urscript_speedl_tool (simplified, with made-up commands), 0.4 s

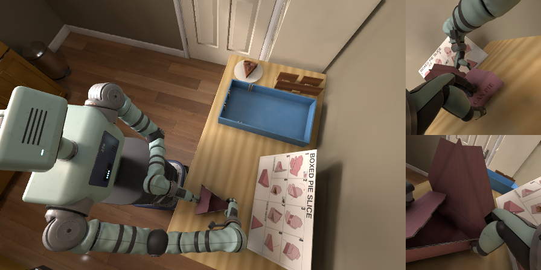R 42 929 -13, -31 94 10, 50 7 86, 21, tips -2 28 101, 16 61 106, 2 61 106. L -110 914 22, 25 97 -8, -93 26 25, 34, tips 13 -19 104, 17 -65 106, 4 -65 105. Base. Camera 971, -6 94 34, 100 6 0

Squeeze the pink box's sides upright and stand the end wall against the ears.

right: speedl(in_tool([0.002, -0.001, 0.000, 0.00, 0.00, 0.00]), a=5)
right: rq_move(239)
right: set_thumb([-0.004, -0.004, 0.002])
right: set_index([0.000, 0.002, 0.002])
right: set_middle([0.000, 0.000, 0.000])
left: speedl(in_tool([0.001, 0.005, -0.007, 0.00, 0.00, 0.00]), a=5)
left: rq_move(51)
left: set_thumb([0.000, 0.013, 0.000])
left: set_index([0.001, 0.000, -0.002])
left: set_middle([0.001, 0.001, 0.000])
set_base([0.000, 0.000, 0.000])
